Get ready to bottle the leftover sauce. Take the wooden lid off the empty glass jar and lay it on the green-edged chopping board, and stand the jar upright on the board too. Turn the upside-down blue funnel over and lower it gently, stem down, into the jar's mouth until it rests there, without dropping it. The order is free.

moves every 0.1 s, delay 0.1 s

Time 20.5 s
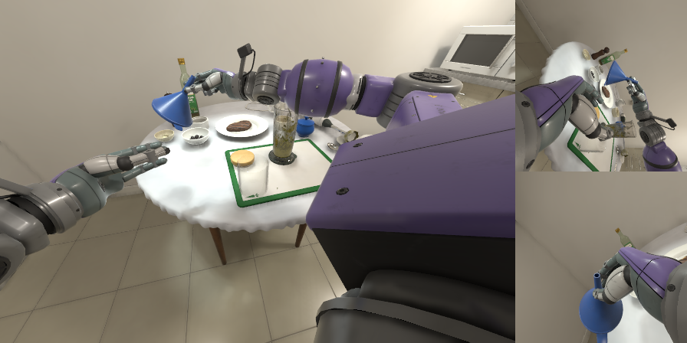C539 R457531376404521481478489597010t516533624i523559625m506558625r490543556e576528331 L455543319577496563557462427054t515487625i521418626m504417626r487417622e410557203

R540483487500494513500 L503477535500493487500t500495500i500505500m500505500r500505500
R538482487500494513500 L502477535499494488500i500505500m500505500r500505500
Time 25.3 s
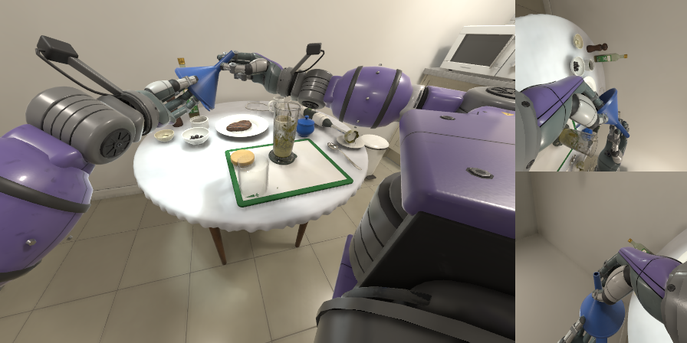C539 R482518368405493469471481594016t516531624i524562626m506560625r490543556e593531315 L466524351563475573552444436000t515460624i521447625m504447625r487443621e425549235

Rt499496500i500505500r500499505
Rr500499506
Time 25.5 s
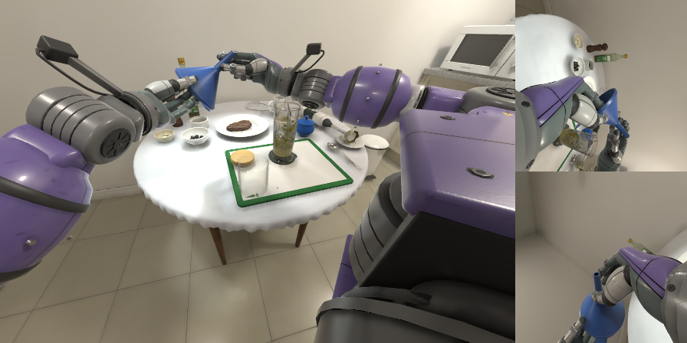C539 R482518368405493469471481594026t516526624i524567626m506567625r490542558e593531315 L466524351563475573552444436000t515460624i521447625m504447625r487443621e425549235

Rr500499505
Rr500499504
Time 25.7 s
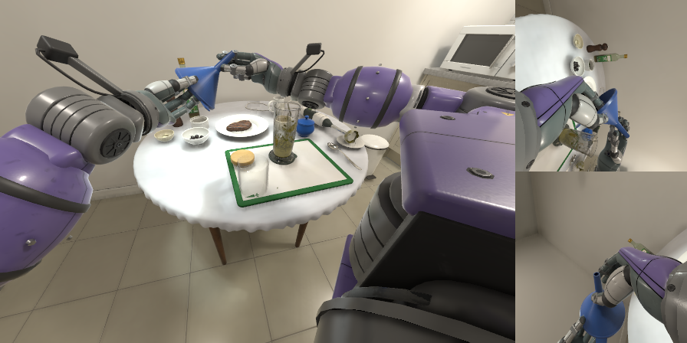C539 R482518368405493469471481594029t515525624i524569626m506569625r490541562e593531315 L466524351563475573552444436000t515460624i521447625m504447625r487443621e425549235

R502499500t500497500i500502500m500502500
R511495503i500503500
